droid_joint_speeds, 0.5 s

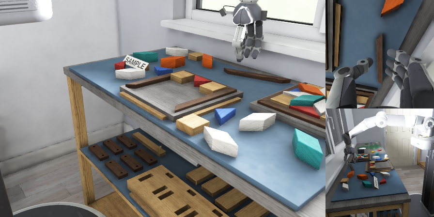R joints 2 76 -33 46 16 76 -64, 787 -191 97, 3 0 -100, 97 25 3, 36, tips 0 -31 176, 30 28 178, 0 28 178, -30 29 178. Torso joints 860. Base. Camera -117 -844 375, 57 71 -42, 78 -63 0

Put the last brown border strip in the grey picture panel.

[0.00, 0.03, 0.03, -0.01, 0.00, -0.03, -0.04, 0.77, 0.000, 0.000, 0.000, 0.000, 0.000, 0.000, 0.000, 0.000, 0.000, 0.000, 0.000, 0.000, 0.000, 0.000, 0.000, 0.000]
